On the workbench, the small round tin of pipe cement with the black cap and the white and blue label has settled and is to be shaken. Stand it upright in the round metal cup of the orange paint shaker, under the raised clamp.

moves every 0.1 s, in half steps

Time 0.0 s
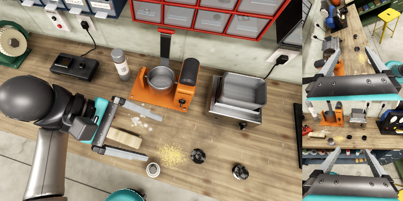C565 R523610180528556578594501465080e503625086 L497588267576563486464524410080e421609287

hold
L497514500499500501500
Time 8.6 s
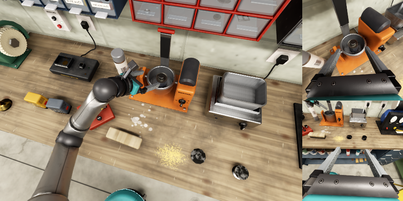C565 R523610180528556578594501465080e503625086 L492636337552565555572500431080e417640276

L488490487
hold
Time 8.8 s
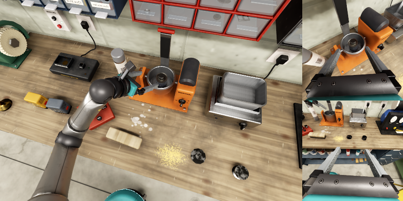C565 R523610180528556578594501465080e503625086 L491635336552565555572500431080e417640276

hold
hold
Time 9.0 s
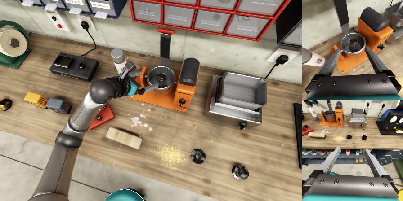C565 R523610180528556578594501465080e503625086 L491635336552565555572500431080e417640276

hold
hold
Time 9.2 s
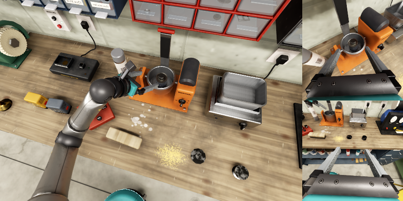C565 R523610180528556578594501465080e503625086 L491635336552565555572500431080e417640276

hold
hold
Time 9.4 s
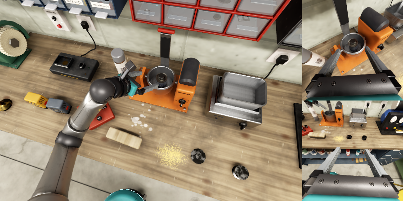C565 R523610180528556578594501465080e503625086 L491635336552565555572500431080e417640276

hold
hold
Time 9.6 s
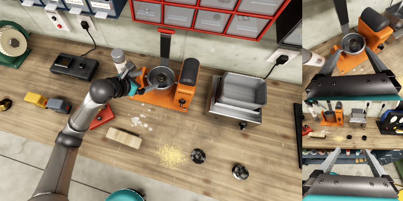C565 R523610180528556578594501465080e503625086 L491635336552565555572500431080e417640276

hold
hold
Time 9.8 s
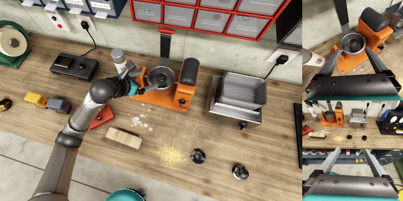C565 R523610180528556578594501465080e503625086 L491635336552565555572500431080e417640276

hold
hold
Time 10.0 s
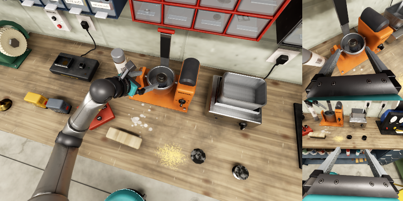C565 R523610180528556578594501465080e503625086 L491635336552565555572500431080e417640276

hold
hold
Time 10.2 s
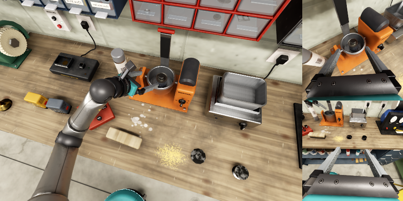C565 R523610180528556578594501465080e503625086 L491635336552565555572500431080e417640276

done
